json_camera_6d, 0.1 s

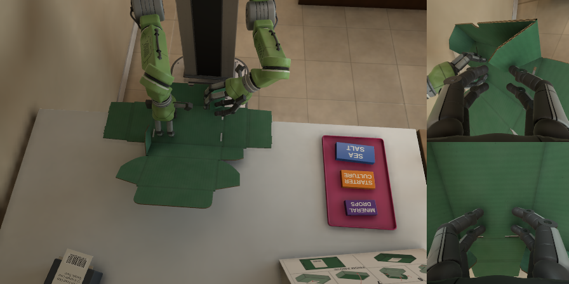R -153 -62 1197, 1 43 90, -7 90 -43, 49, tips 18 -32 146, 18 33 147, -18 33 147, -18 -32 147. L -2 -121 1164, -72 36 60, 70 36 62, 35, tips 19 26 147, 18 -25 147, -18 -25 147, -18 25 147. Base. Camera 1932, -1 -43 -90
{"right": {"position": [-0.153, -0.062, 1.197], "rotation": [0.998, 0.061, -0.035, -0.070, 0.901, -0.427], "gripper": 0.049, "thumb": [0.018, -0.032, 0.146], "index": [0.018, 0.033, 0.147], "middle": [-0.018, 0.033, 0.147], "ring": [-0.018, -0.032, 0.147]}, "left": {"position": [-0.002, -0.121, 1.164], "rotation": [-0.007, -0.863, 0.505, 0.696, 0.358, 0.622], "gripper": 0.035, "thumb": [0.019, 0.026, 0.147], "index": [0.018, -0.025, 0.147], "middle": [-0.018, -0.025, 0.147], "ring": [-0.018, 0.025, 0.147]}, "base": [0.000, 0.000, 0.000]}

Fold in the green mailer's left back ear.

{"right": {"position": [-0.152, -0.058, 1.207], "rotation": [0.998, 0.059, -0.038, -0.070, 0.905, -0.420], "gripper": 0.056, "thumb": [0.018, -0.032, 0.146], "index": [0.018, 0.039, 0.149], "middle": [-0.018, 0.035, 0.148], "ring": [-0.018, -0.030, 0.148]}, "left": {"position": [0.037, -0.116, 1.155], "rotation": [-0.101, -0.886, 0.453, 0.615, 0.302, 0.729], "gripper": 0.035, "thumb": [0.018, 0.026, 0.147], "index": [0.018, -0.025, 0.147], "middle": [-0.018, -0.025, 0.147], "ring": [-0.018, 0.025, 0.147]}, "base": [0.000, 0.000, 0.000]}
